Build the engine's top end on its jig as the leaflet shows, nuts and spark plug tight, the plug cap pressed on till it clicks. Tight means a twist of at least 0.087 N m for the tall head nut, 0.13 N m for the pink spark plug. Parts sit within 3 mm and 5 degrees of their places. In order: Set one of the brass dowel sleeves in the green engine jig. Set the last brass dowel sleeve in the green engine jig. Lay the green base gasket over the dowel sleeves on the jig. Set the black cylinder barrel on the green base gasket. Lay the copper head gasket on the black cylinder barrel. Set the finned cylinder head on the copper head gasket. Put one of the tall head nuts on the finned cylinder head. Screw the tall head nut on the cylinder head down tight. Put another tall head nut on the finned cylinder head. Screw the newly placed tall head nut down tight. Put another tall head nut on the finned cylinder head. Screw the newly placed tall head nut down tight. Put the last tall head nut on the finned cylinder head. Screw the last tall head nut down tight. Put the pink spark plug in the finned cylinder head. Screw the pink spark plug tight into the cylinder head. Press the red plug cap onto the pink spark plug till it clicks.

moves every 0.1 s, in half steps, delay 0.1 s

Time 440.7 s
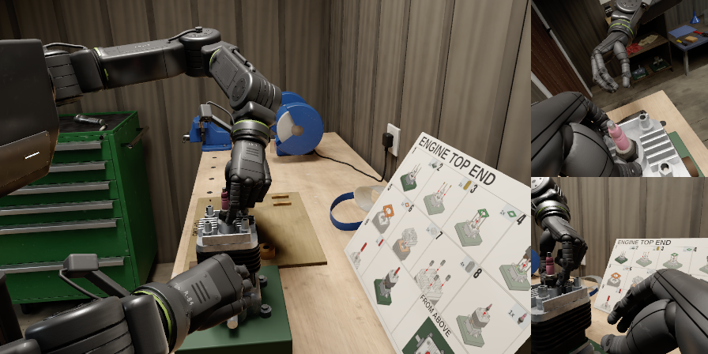C521 R480572348495563578586464535011t513527605i518551605m503551605r490552602l477553592e395555273 L481567384470595487461500592014t514479605i513442605m506463555r492465548l481465543e457503478

L491496502496422501500i500499500m500500504r500500504l500501502e482422490
L489498502498426502500m500500504l501502503e492474498
L489500502500410500500r500500502e505522505
L493498503500384498500r500500502l501501502e523544486
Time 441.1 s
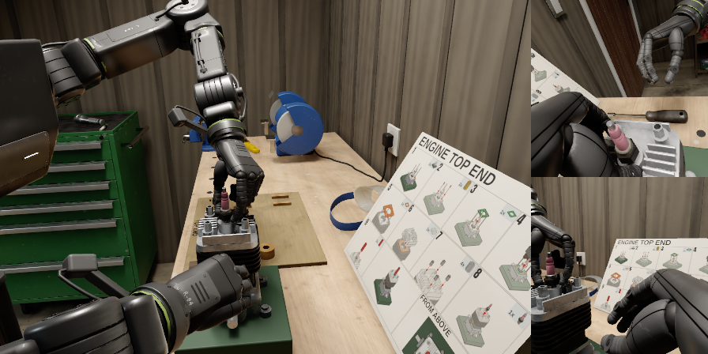C521 R480572347495562578586464535011t513527605i518551605m503551605r490552602l477553592e395555273 L480567384479594474424501565015t513480605i513441605m506464560r492466552l482468547e455495478

L495496503498360498500m500500501l500500501
L494494499497350495500r500500502l500500501e549498385
L495494497497380493500t500501500e539470379
L496494497499428494500l500500501
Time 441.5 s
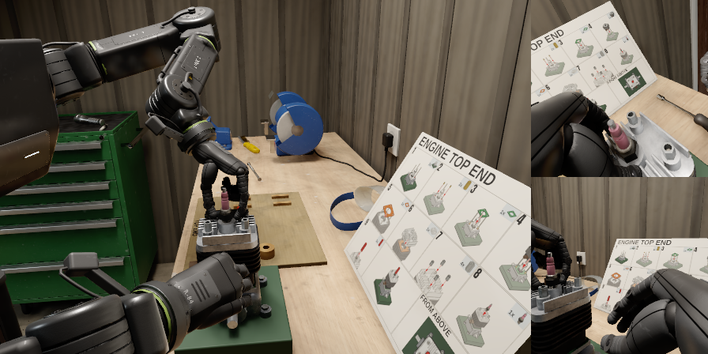C521 R480572348495563578586464535011t513527605i518551605m503551605r490552602l477553592e395555273 L480566384502594466400500494015t513480605i513441605m506464562r492467554l482468549e461497466

hold
Ll500499501
hold
hold
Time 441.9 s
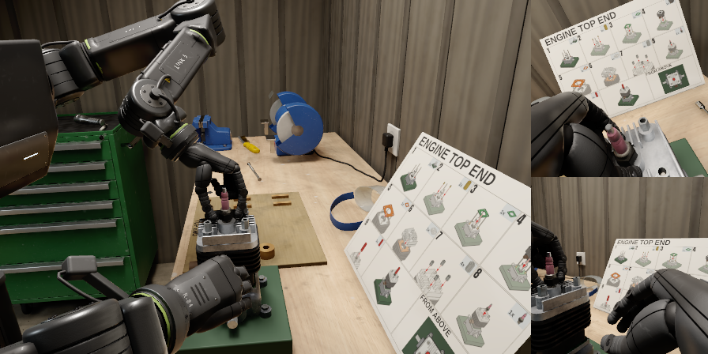C521 R480572347495563578586464535011t513527605i518551605m503551605r490552602l477553592e395555273 L480566384511594467404503474016t513481604i513441605m506464562r492467555l482468550e462495461

L498500502
Lt500499500
L498498500500502500500t500495500i500504500e499492496
L498496500500504500500e497484495
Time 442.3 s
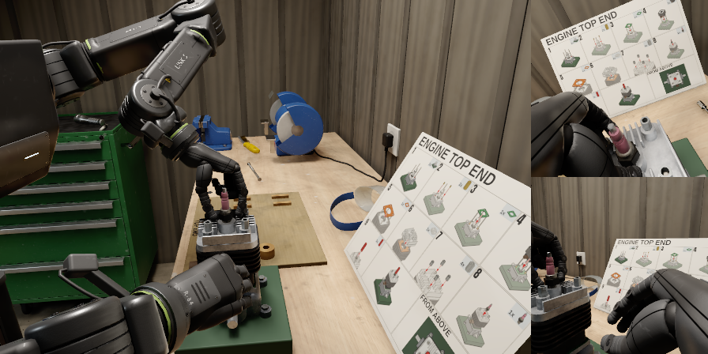C521 R480572347495562578586464535011t513527605i518551605m503551605r490552602l477553592e395555273 L480566384511594468404503474015t513480604i513441605m506464562r492467555l482467550e462495460

L498496500500506500500t500495500i500504500e495482495
L498498502500508500500t500496500i500504500
L500498502500530500500t500501500i500504500
L502498502500560500500t500496499i500504499
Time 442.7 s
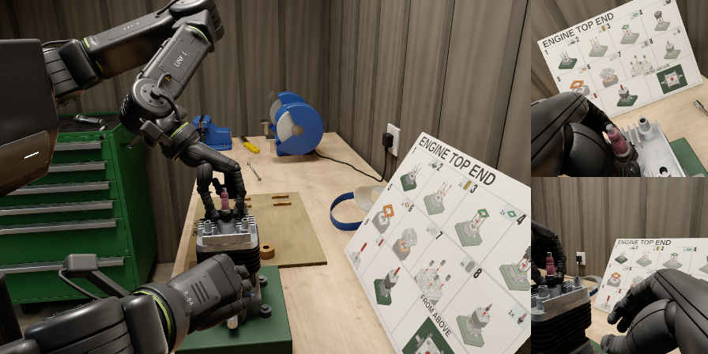C521 R480572347495562578586464535011t513527605i518551605m503551605r490552602l477553592e395555273 L480566384510594467403503477009t513476605i513445606m506464562r492467555l482467550e461493461

L504500503500598500500t501490497i502510497m500500499r500499499l500500499e467502591
L504500503500626502500t501483495i502515495m500500497r500500497l501500498
L504498503498616500500t501484495
L502496500496586499500t501484495i503516495m500500497r500500498l501500498
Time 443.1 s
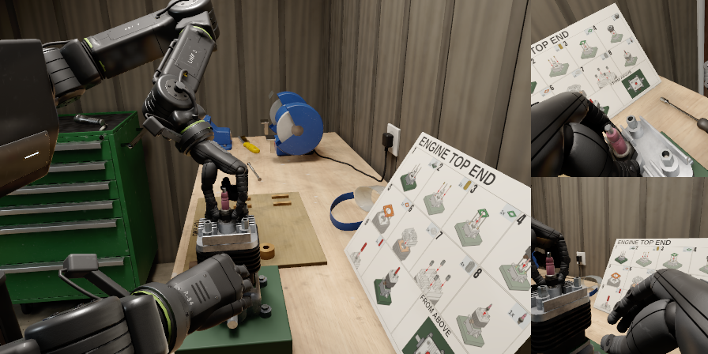C521 R480572348495563578586464535011t513527605i518551605m503551605r490552602l477553592e395555273 L480566384490594468405501531007t514474604i513446605m506464560r492466553l482467548e456492474

L502496500496554499500t500485495m500500497r500500498l500500498
L500496500498536500500r500500498l500500498
L498498500500532500500m500500497r500500498l500500498
L500498500500530500500e493446454
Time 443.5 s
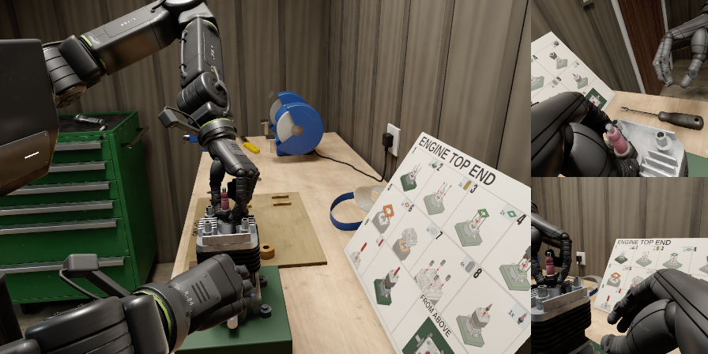C521 R480572347495563578586464535011t513527605i518551605m503551605r490552602l477553592e395555273 L480566384480594472421502561007t513474604i513446605m506464557r492467551l482467546e454486473

L500498502500530500500i502516494m500500498r500499498l500499498e496460460
L500498498498528498500
L500498498498528498500m500499498r500499498
L500498500498532498500
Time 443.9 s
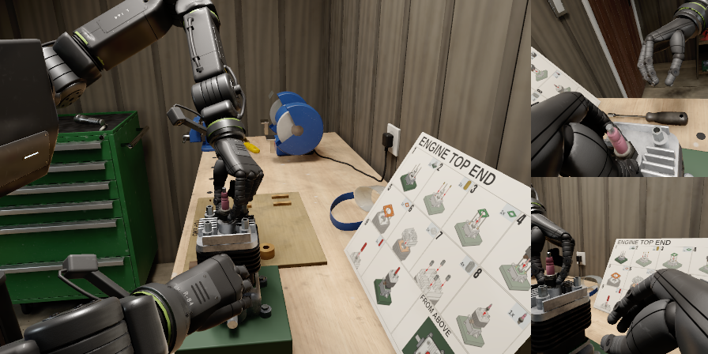C521 R480572347495562578586464535011t513527605i518551605m503551605r490552602l477553592e395555273 L480566383476594476432502574007t513475604i513447605m506464554r492466549l482466544e454484470

L502498500500552500500e524642562
L502498498502578500500
L502498498500602502500
L501498496500624502500
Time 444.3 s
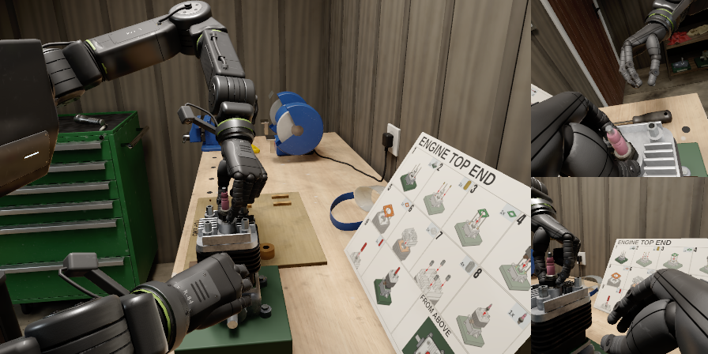C521 R480572348495563578586464535011t513527605i518551605m503551605r490552602l477553592e395555273 L480566383470594486459501591008t514475604i513447605m506463553r492465548l482466544e459506476

L499498496497628504500e547576409
L497496495495596503500
L498496500495554503500
L498496502
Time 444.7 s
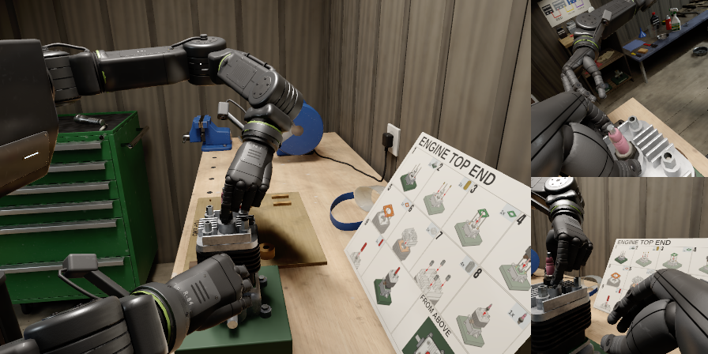C521 R480572347495563578586464535011t513527605i518551605m503551605r490552602l477553592e395555273 L480566383466594505521502598008t515476605i513448605m506463553r492465548l482466544e464516465

hold
hold
Li502513496r500499500l500499499
L498496502500498498500t499492498i501506498
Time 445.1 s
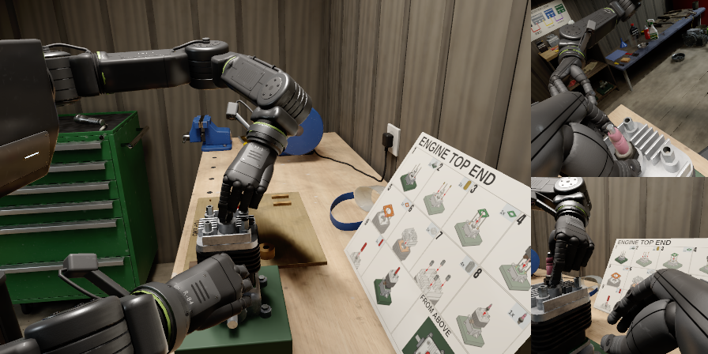C521 R480572347495563578586464535011t513527605i518551605m503551605r490552602l477553592e395555273 L480566383466594506525503597008t514475605i513447605m506463553r492465548l482466543e465516465

L498498502500496498500t500501500i500500499r500501500l500501500
L498498502500494498500i500499500r500501500l500501501
L500498502500488500500t500501500i500499500
L499498504502460500500t500502500i500498500
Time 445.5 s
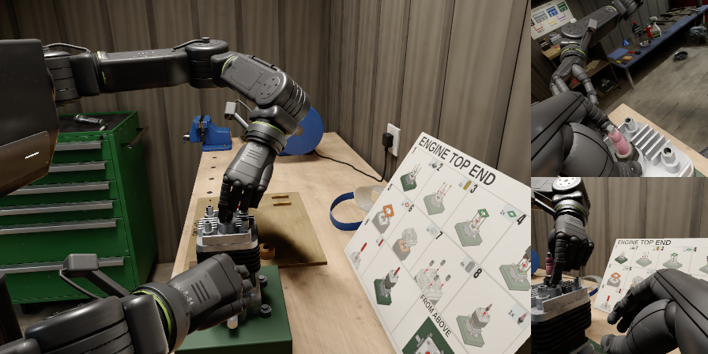C521 R480572347495563578586464535011t513527605i518551605m503551605r490552602l477553592e395555273 L480566383466594505522502597011t514477605i513445605m506463553r492466548l482466544e464516466

L499500506500428500500t500503500i500497500e476478558
L496500509500400500500i500498500
L496498509500384498500m500500502r500500501l500500501e458420567
L494496509498388500500t499501500i500499501m500500505r500500503l500500502e462394535
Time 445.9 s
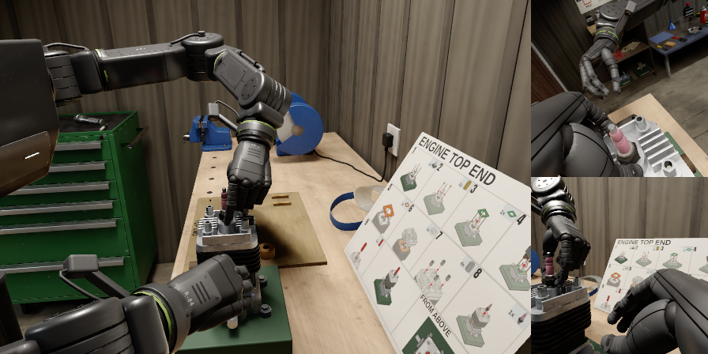C521 R480572348495562578586464535011t513527605i518551605m503551605r490552602l477553592e395555273 L481566384468594491474501597015t514480605i513443605m506463553r492466548l482466544e459509476

L493494505496404499500m500501506r500501503e469382504
L491496504496422501500i500499500m499501506r500500505e477410491
L489498502498430502500t499500500m499500505l501502503e488464500
L489500502500424502500i500499500m500500502
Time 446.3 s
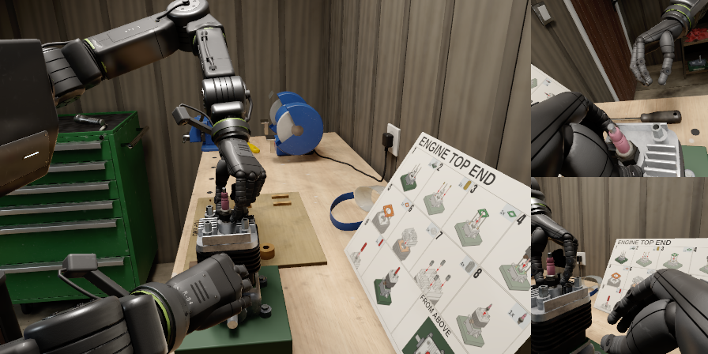C521 R480572347495562578586464535011t513527605i518551605m503551605r490552602l477553592e395555273 L480566384477594475430501572015t513481605i513442605m505464561r492466553l482467547e455494477

L493500505500398500500m500500502r499500502
L495496503498372498500m500500501l500500501e531544466
L496494501497354495500r500500501e546518413
L495492497497362493500l500499501e546476373
